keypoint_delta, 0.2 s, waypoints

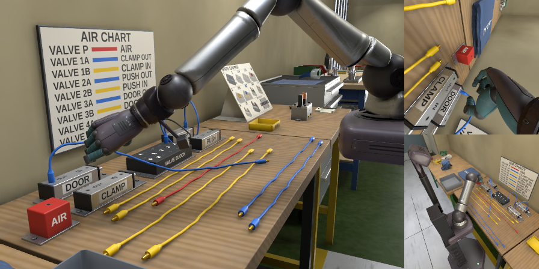R -244 245 793, -62 60 51, -56 12 -82, 14, tips 17 26 106, 17 68 108, 7 43 74, -10 40 66, -22 39 59. Base. Camera 366, 0 24 97, 100 2 0

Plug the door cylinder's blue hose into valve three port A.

R585469528514536472520539459t500500500i500500500m500501499r500500500l500500500 B500500500
